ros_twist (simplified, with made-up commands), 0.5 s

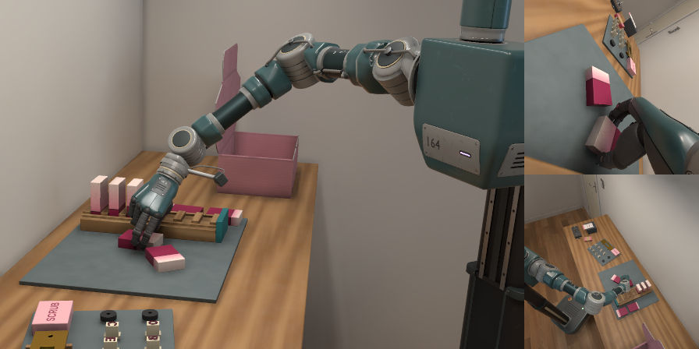R 446 -512 30, 28 -22 -94, 64 77 1, 52, tips 14 5 125, 23 71 125, 6 71 125, -10 42 56, -22 42 51. Base. Camera 877 853 592, -44 -85 -28, -89 45 5

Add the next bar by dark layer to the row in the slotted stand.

twist: {linear: {x: -0.005, y: -0.005, z: 0.002}, angular: {x: 0.00, y: 0.01, z: 0.00}}
gripper: {position: 0.037}
thumb: {thumb_x: -0.001, thumb_y: -0.029, thumb_z: 0.001}
index: {index_x: 0.001, index_y: 0.016, index_z: 0.002}
middle: {middle_x: 0.000, middle_y: 0.012, middle_z: 0.003}
ring: {ring_x: 0.000, ring_y: 0.000, ring_z: 0.000}
little: {little_x: 0.000, little_y: 0.000, little_z: 0.000}
cmd_vel: {linear: {x: 0.000, y: 0.000}, angular: {z: -0.002}}
